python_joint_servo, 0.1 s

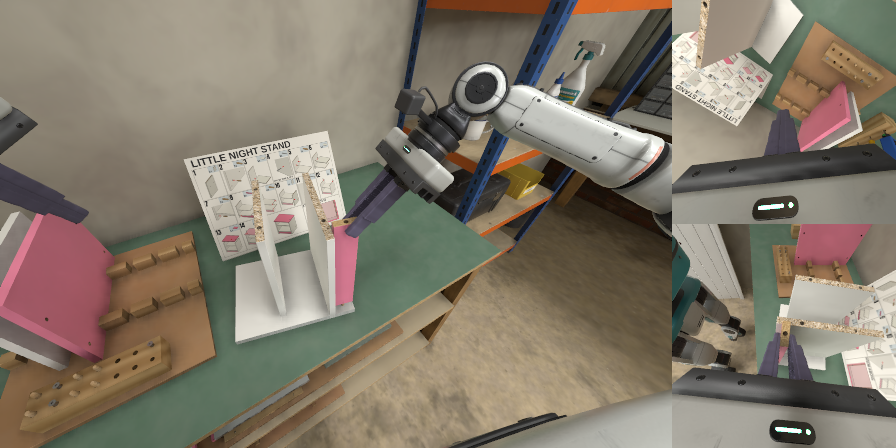R joints 79 57 -67 105 115 -76 -44, 444 -129 289, -1 63 -77, 100 2 1, 14. L joints 102 58 -71 117 83 -99 -72, 486 261 372, 48 2 -88, -69 62 -36, 0. Torso joints 394. Base. Head -15 43. Camera 149 -21 588, 70 -19 -69, -26 -97 0
right.servo_j([1.383, 0.990, -1.166, 1.835, 2.003, -1.329, -0.766])
right.gripper.move(0.014)
left.servo_j([1.774, 1.014, -1.246, 2.043, 1.456, -1.724, -1.250])
left.gripper.move(0.000)
torso.move(0.394)
base.move(0.000, 0.000, 0.000)
head.move(-0.260, 0.758)

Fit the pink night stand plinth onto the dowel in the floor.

right.servo_j([1.359, 0.991, -1.173, 1.834, 1.993, -1.309, -0.776])
right.gripper.move(0.000)
left.servo_j([1.773, 1.012, -1.247, 2.038, 1.454, -1.723, -1.253])
